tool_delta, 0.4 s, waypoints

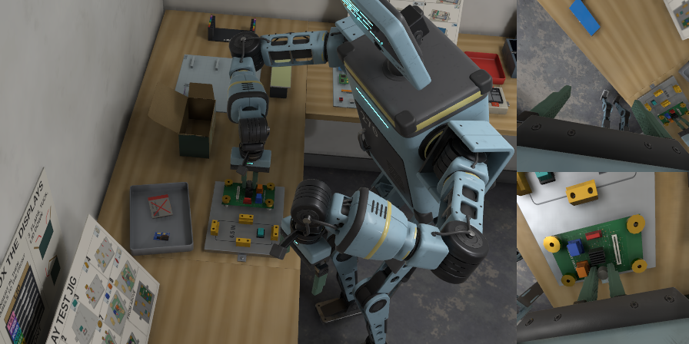R 39 1383 1323, -1 100 0, -100 -1 7, 18. L 144 1125 831, 0 100 0, -53 0 85, 110. Base. Camera 1430, 3 71 70, 100 -5 0

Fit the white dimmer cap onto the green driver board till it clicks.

R500500499500500500514 L500500500 B500500500
